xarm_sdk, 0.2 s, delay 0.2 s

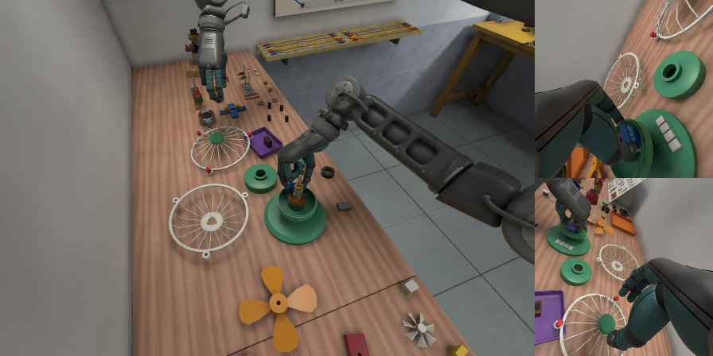R 480 -338 199, 0 0 -100, 43 90 0, 54, tips 15 12 125, 24 82 125, 6 81 125, -10 40 66. L 386 -32 95, 11 38 -92, -97 23 -2, 13, tips 15 -26 124, 15 -64 125, 7 -45 62, -10 -43 56. Base. Camera 568 296 560, -21 -61 -76, -94 34 -1
right.set_servo_cartesian([480.2, -337.9, 198.9, 179.8, -0.3, 154.3])
right.set_gripper_position(479)
right.move_thumb(14.8, 12.4, 124.7)
right.move_index(23.7, 81.5, 125.0)
right.move_middle(5.9, 81.3, 125.3)
right.move_ring(-9.8, 40.5, 66.1)
left.set_servo_cartesian([386.3, -31.7, 95.4, -178.9, 23.0, -102.9])
left.set_gripper_position(113)
left.move_thumb(14.6, -26.3, 123.8)
left.move_index(15.1, -63.6, 125.1)
left.move_middle(6.6, -44.6, 62.3)
left.move_ring(-10.0, -43.1, 56.1)
base.move(0.0, 0.0, 0.0)

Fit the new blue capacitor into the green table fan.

right.set_servo_cartesian([480.2, -338.3, 199.1, 179.9, -0.3, 154.3])
right.move_thumb(14.5, 12.2, 124.8)
right.move_index(23.7, 81.6, 125.0)
right.move_middle(5.9, 81.2, 125.3)
right.move_ring(-9.8, 39.9, 65.5)
left.set_servo_cartesian([386.3, -32.5, 83.6, -179.8, 23.2, -104.6])
left.set_gripper_position(0)
left.move_thumb(18.6, -51.1, 115.5)
left.move_index(18.7, -41.4, 116.4)
left.move_ring(-10.0, -43.2, 56.1)
base.move(0.2, 0.1, 0.0)
